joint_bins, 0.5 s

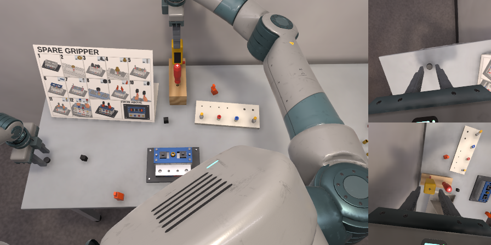R joints 77 17 -72 54 72 -94 140, 783 -176 251, 0 0 -100, -96 28 0, 60. L joints 78 52 -119 89 81 -52 -65, 570 408 36, 0 0 -100, 96 -29 0, 39. Torso joints 928. Base. Camera 72 36 1053, 42 -15 -90, -31 -95 1

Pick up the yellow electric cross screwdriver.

121 127 127 124 125 135 125 120 128 128 128 128 128 128 128 79 128 128 128 128
